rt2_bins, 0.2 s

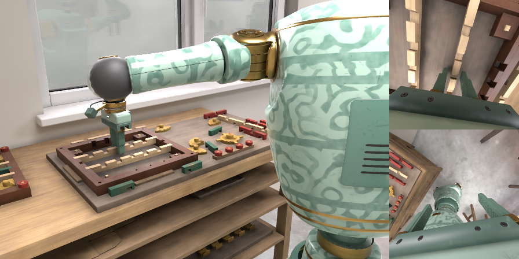R 346 -168 303, 0 -1 -100, 0 -100 1, 110. L 262 611 42, 0 0 -100, 77 64 0, 30. Base. Camera -698 349 438, 94 2 -33, 2 -100 -1

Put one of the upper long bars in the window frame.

0 128 128 128 128 128 128 0 128 128 132 128 128 128 185 128 128 128
